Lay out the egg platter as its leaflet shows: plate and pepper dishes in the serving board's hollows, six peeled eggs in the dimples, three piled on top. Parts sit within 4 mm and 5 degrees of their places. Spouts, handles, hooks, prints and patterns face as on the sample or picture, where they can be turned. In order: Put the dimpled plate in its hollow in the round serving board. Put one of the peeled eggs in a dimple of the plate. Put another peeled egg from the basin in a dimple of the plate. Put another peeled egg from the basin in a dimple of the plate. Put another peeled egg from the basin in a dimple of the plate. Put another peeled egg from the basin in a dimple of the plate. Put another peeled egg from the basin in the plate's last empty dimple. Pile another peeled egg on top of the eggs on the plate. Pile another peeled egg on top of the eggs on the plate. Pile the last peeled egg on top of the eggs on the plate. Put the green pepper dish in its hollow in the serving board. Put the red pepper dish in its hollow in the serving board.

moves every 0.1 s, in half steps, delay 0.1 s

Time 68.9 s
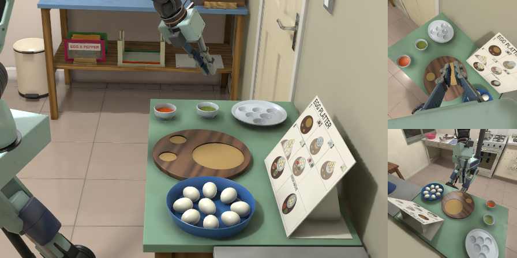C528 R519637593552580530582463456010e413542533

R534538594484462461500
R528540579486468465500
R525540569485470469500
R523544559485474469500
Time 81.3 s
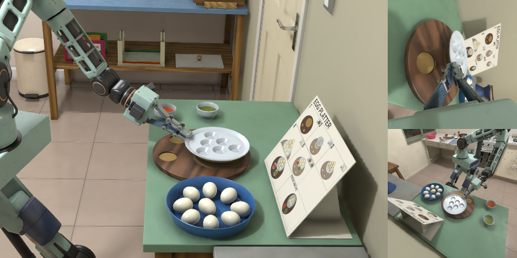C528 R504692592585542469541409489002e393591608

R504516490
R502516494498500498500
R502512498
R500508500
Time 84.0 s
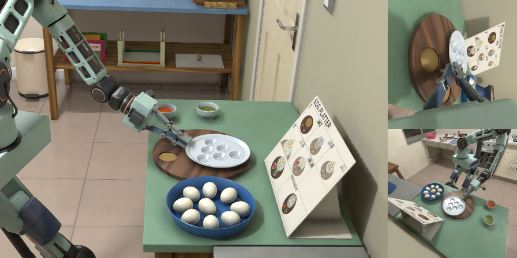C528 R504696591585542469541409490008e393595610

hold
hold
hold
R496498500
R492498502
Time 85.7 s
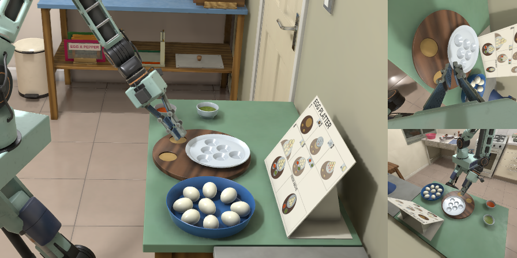C528 R499687588558579481578439486008e413559579

R505498486514490543500e577480397
R505498486514490543500e573492403
R505498484516488547500e574506407
R505500482520486553500e582520410
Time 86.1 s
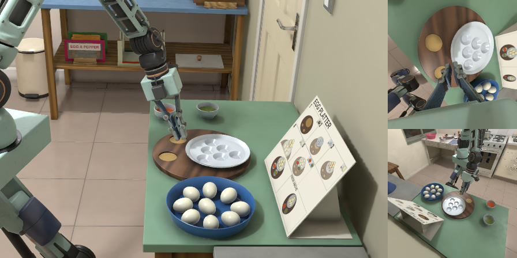C528 R501685584532594493594467487008e429554557

R509500474522486549500e578530418
R516498463515492529500e551522440
R522500449505496512500
R527500433
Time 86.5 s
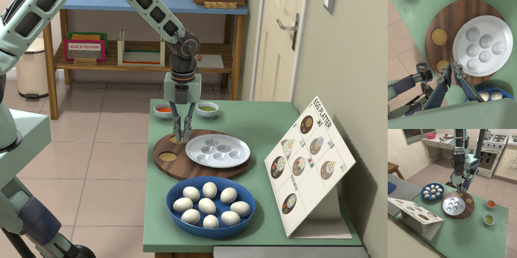C528 R503684578502600508600499493008e443558540

R536502420
R542502406
R547502398
R547500398
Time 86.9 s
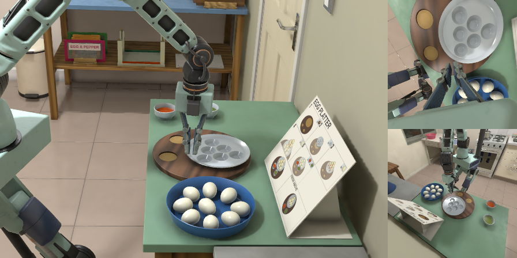C528 R511684561500600508600500494008e447560531

R540502408500500498500
R533508427
R526514447500502500500
R513518471
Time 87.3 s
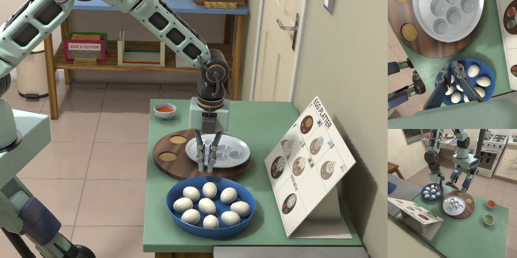C528 R519685541501600509600500494008e450563522

R505516488
R500508496
hold
hold
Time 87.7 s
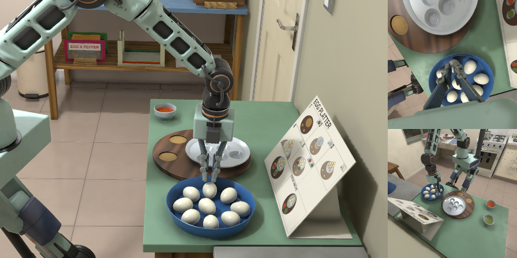C528 R521688536500600509600500494008e452565520

hold
hold
R500500500500500500532
hold
hold
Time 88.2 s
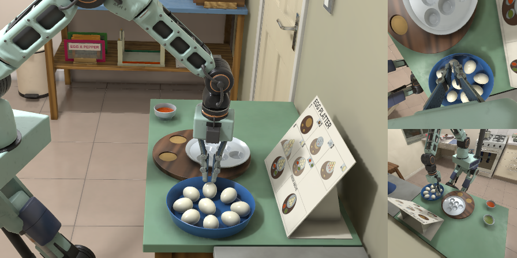C528 R521688536500600509600500494014e452565520

hold
hold
hold
R502504500
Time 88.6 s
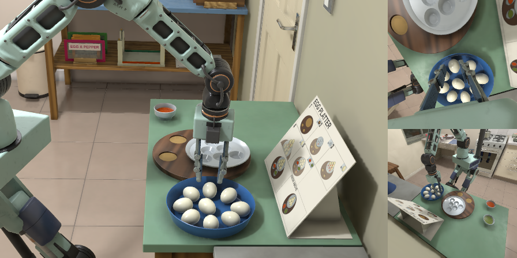C528 R521688536500600509600500494040e452565520

R502512496500498498500
R502520494502498498500
R502528496
R502532498
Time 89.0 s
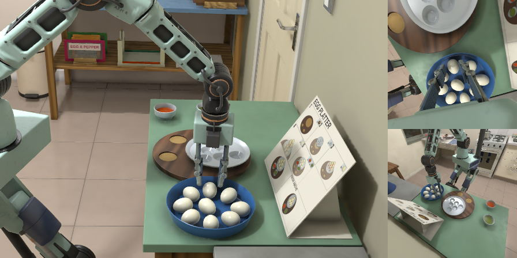C528 R522691535501600509600499494040e453566519

R500524500
R500512502
hold
R500502500
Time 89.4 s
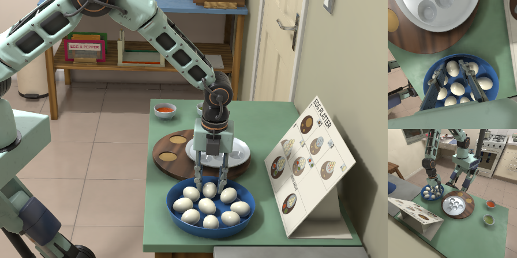C528 R522696536501600510600499494040e456569519

hold
hold
R500500500500500500495
hold
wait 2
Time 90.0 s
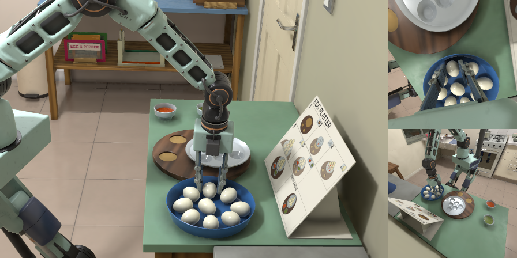C528 R522696536501600510600499494036e456569519

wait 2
R500492500
R500482498
R500466498
R500454502500498500500
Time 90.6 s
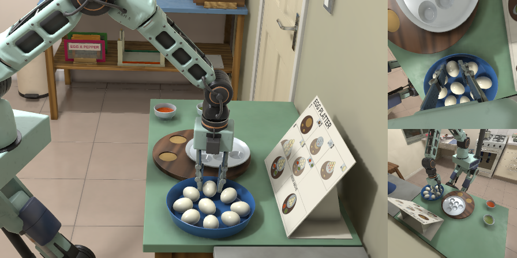C528 R522694535501600510600499494036e455568518

R499444524500490500500
R498444548498478500500
R497460570496456498500
R496480576496436496500
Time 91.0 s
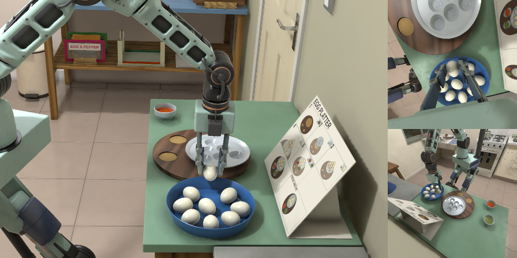C528 R522683541501600509600499503036e450563520

R496492580496426496500
R496498582496424498500
R496500584496424498500
R494502582496424498500e514518537
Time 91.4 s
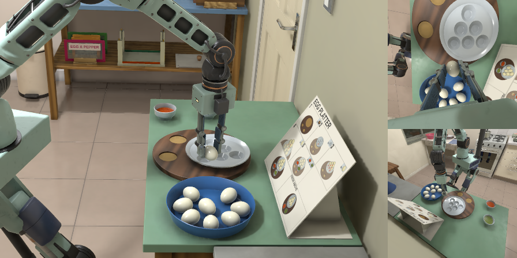C528 R521680558500600505585497553036e452565526

R494502584496424498500
R496508582498428500500
R497516572498442500500
R497524562498460500500
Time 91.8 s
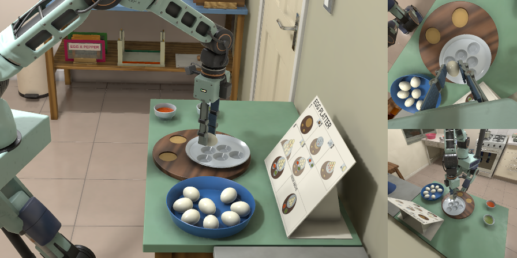C528 R520681576498600501542499591036e456570534

R498526542500478500500
R499524516
R500512502
hold
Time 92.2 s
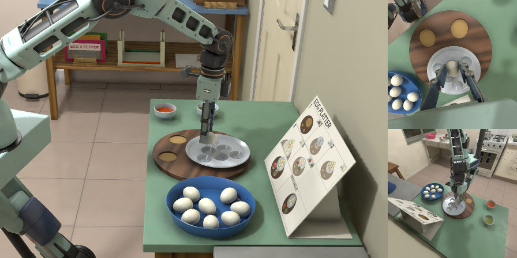C528 R520686586498600500523501597036e460576539

R500500500
hold
hold
R502506494500500498500
R504514490
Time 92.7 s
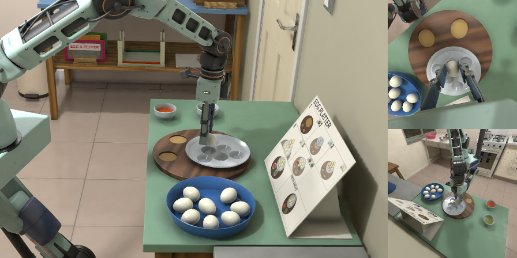C528 R520687586498600500524500597036e460576539

R504522490
R502526496
R500520498
R500512500
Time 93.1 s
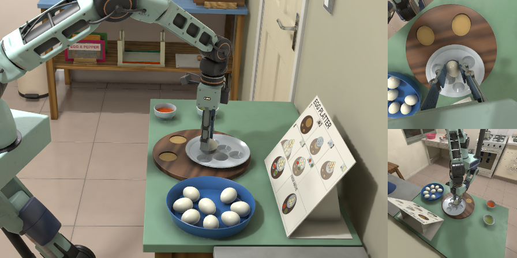C528 R521691584499600500524500597036e461577538

hold
hold
R500502500500500500508
hold
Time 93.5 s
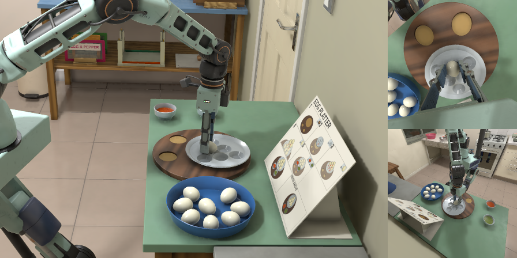C528 R521692584499600500524500597036e462578538

hold
hold
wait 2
R500492500
R500482500
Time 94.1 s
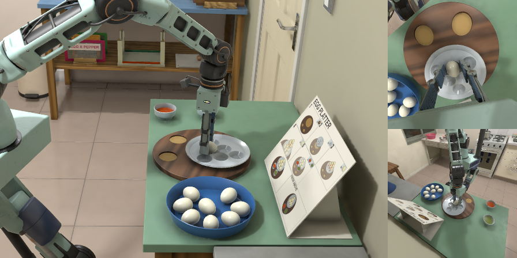C528 R521692584499600500524500597044e462578538

R500466500
R502454494
R505450472502500498500
R509454442502504498500
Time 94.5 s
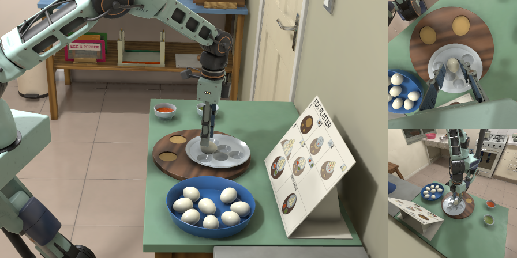C528 R521684583499600501524500597044e460575537

R514470411504510496500
R517490391506514492500
R520498379506518490500
R520498377509522488500
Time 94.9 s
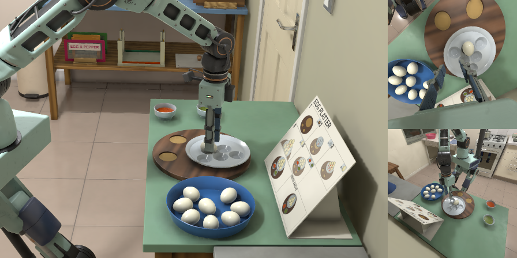C528 R524679559505600505533494594044e453566522

R520500377509522488500
R520500375509522488500
R520500375510522490500
R520500377510520490500
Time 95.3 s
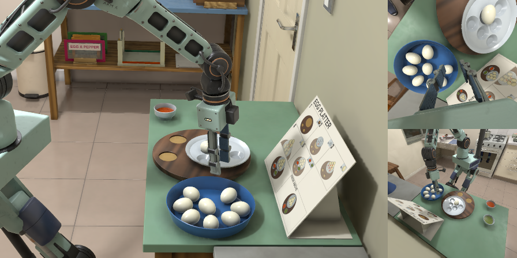C528 R528679535514599509546485588044e448563511

R520508381510520490500
R517516391508518490500
R514526413506512494500
R509534436504508498500
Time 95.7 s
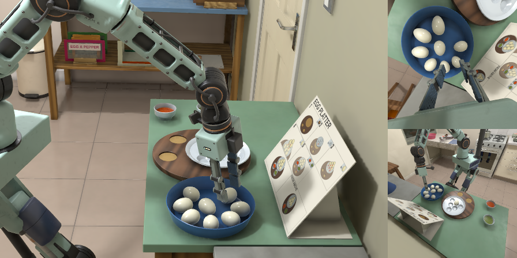C528 R531681509523596514556475579044e443564495

R506534464
R503524486498500498500
R500514498
hold
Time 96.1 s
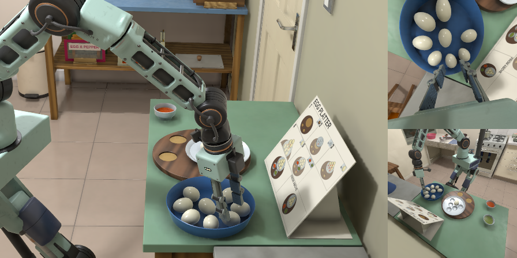C528 R532688503524596515557474578044e445569489

hold
hold
hold
R502504500500500500496
R502512498
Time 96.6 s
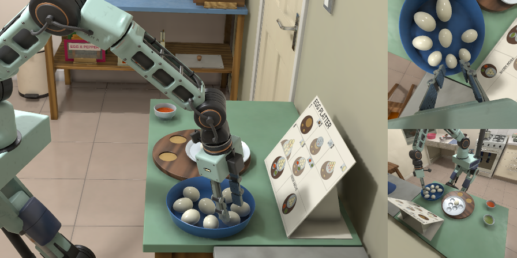C528 R532688503524596515557474578044e445569489

R504522498
R506528500500502500500
R506528502e518512509
R504522504e514510509
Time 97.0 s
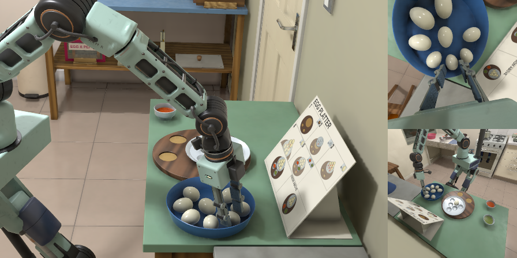C528 R533693503524596515558474577040e447572489

R502514504
R500508500
R500504502
hold
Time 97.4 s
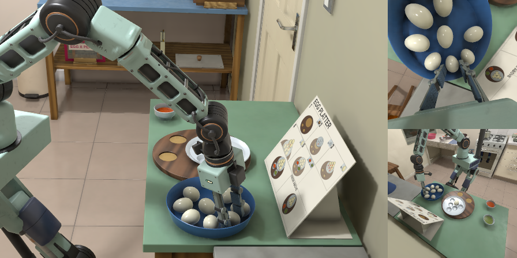C528 R534696503524596514558474577040e449573490

R500500500
hold
R500500500500500500495
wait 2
R500500500
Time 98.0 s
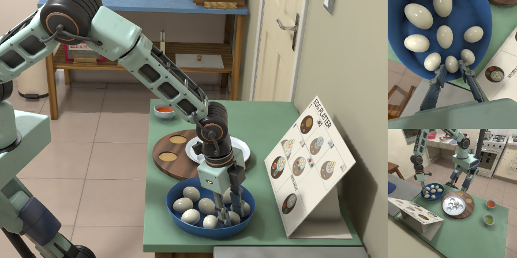C528 R534696503524596514558474577036e449573490

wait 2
R498492498
R496482498
R494466498
R494452502
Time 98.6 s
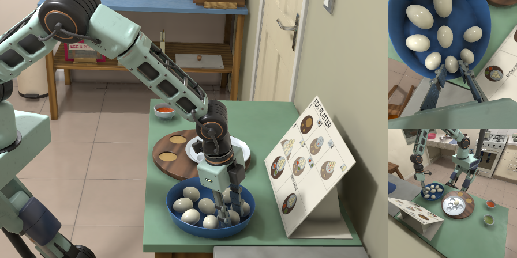C528 R533694503524596514558474577036e448572490

R495442522500502502500
R496444554500506504500
R498458590498518510500
R497478612497530516500
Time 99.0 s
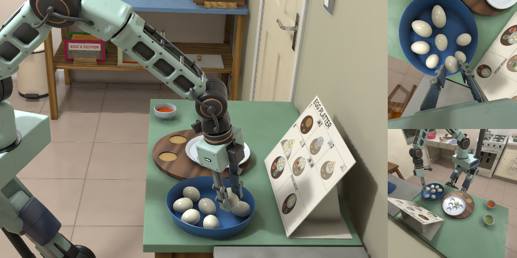C528 R532681511523597513562475575036e445564499

R496492628497536518500
R496498628495538518500
R494500630493538516500
R496500632493538516500
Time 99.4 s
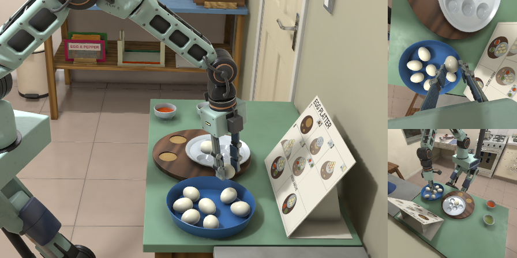C528 R532679539512599506582486555036e451565520

R496502626493538514500
R497506618491536512500
R495516600494524508500
R497526574498514504500
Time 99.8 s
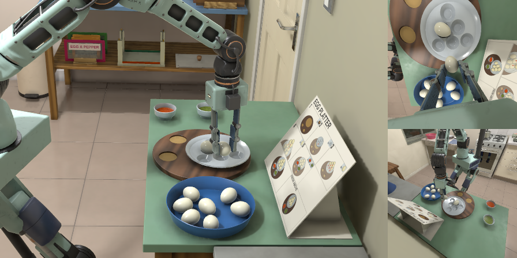C528 R531680563504600499594497534036e456570535

R498528540
R499522520
R500512504
R500504500
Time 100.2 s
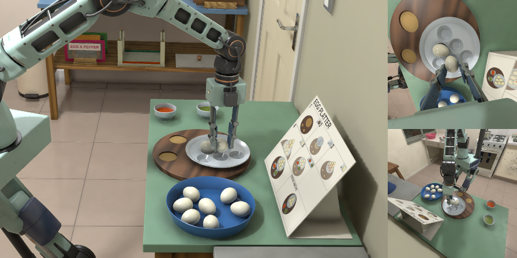C528 R531685574501600498596499528036e459576542

hold
hold
hold
R500508498
R502518496500500502500
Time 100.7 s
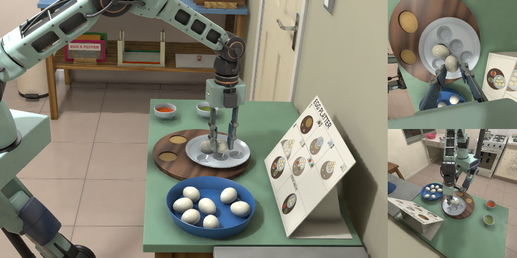C528 R531686574502600498596499528036e459576542

R502526496
R502524498
R500520498
R500512500
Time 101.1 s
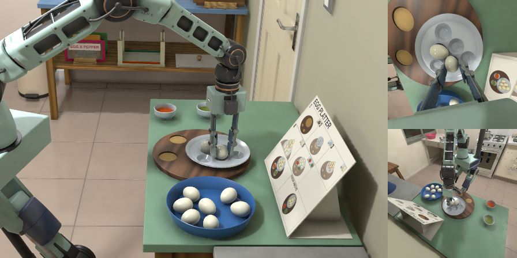C528 R531692573501600498596500528036e462579542

R500504500
hold
hold
R500500500500500500508
hold
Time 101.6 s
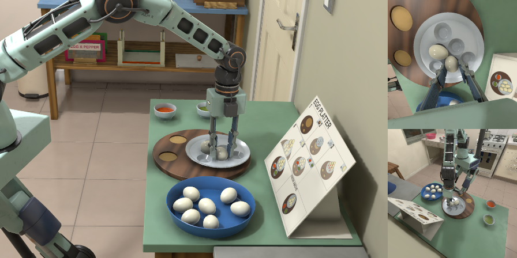C528 R531692573501600498596500528036e462579543

hold
hold
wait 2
R500494500
R500484500
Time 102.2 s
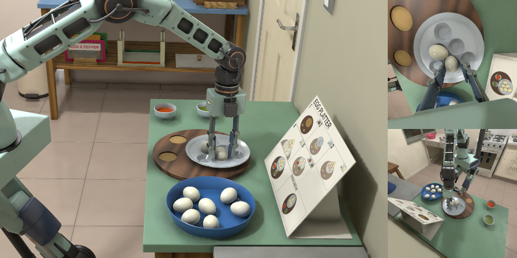C528 R531692573501600498596500528044e462579543

R500470500
R498458498
R493452480500502500500
R488452455502508500500
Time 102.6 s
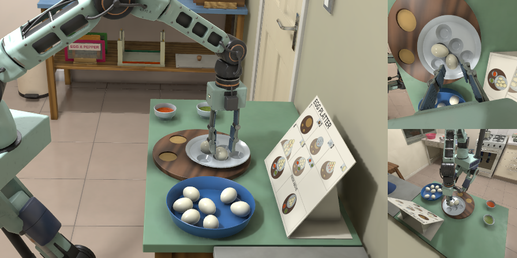C528 R531686573501600498596500528044e460576542

R479468425506524502500
R472486403510540504500e474460449
R471496391512552507500
R469498386512560509500
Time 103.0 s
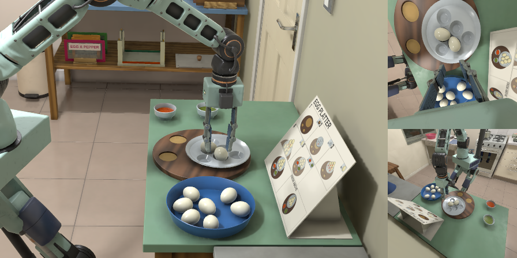C528 R526679555500600503600500506044e452565530

R467500384513564513500
R467500382513564515500
R467500384511562515500
R469502386509560516500
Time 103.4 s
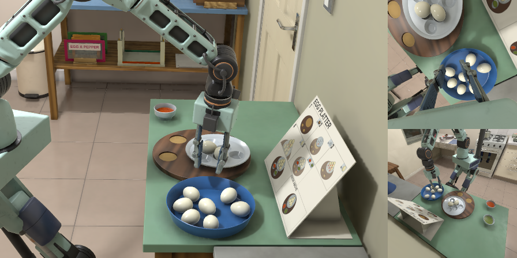C528 R519679533496599514593509465044e449562519

R469508390509556516500
R473518399509550516500
R478528421505534512500
R485536445502518506500
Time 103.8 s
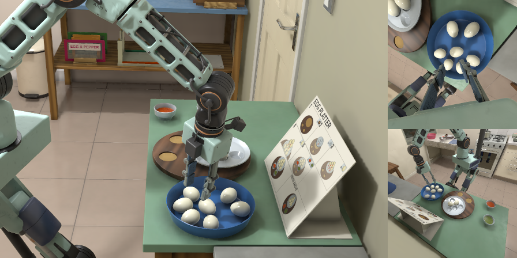C528 R511682506492596525566524428044e448564505

R491532472500508502500
R496524490
R500512498
R500504500
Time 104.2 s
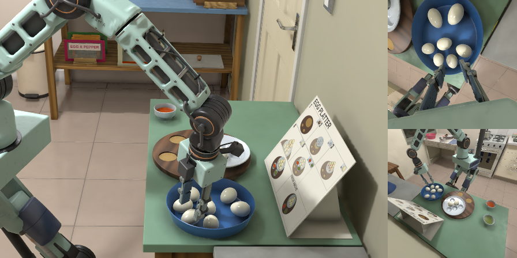C528 R510688501492596526561526425044e449567502

hold
hold
hold
R500506502500500500495
R498512504
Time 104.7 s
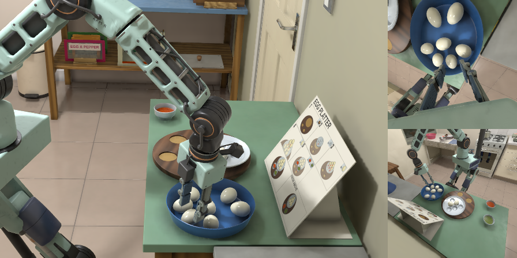C528 R510688501492596526561525425044e449567502

R496522508
R494530508
R496528508
R498522506
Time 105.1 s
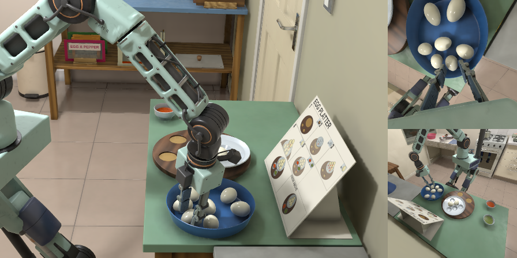C528 R509694503492596526561525425039e451569502

R500516504498500500500
R498512504
hold
R500500500
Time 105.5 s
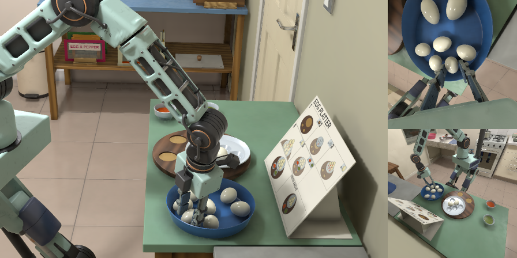C528 R508697504492596525561525425039e452570502

hold
hold
R500500500500500500496
hold
hold
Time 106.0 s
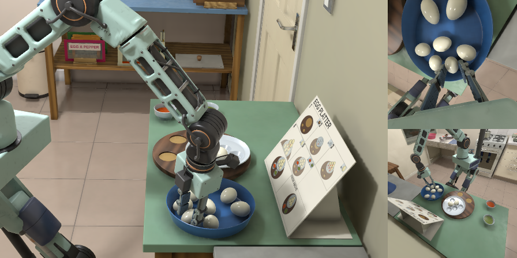C528 R508697504492596525561525425036e452570502

hold
R500500500500500500497
hold
R500500500500500500496
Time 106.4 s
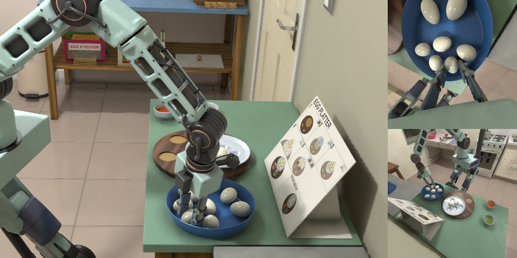C528 R508697504492596525561525425036e452570502

R500500500500500500509
hold
hold
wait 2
R502494498
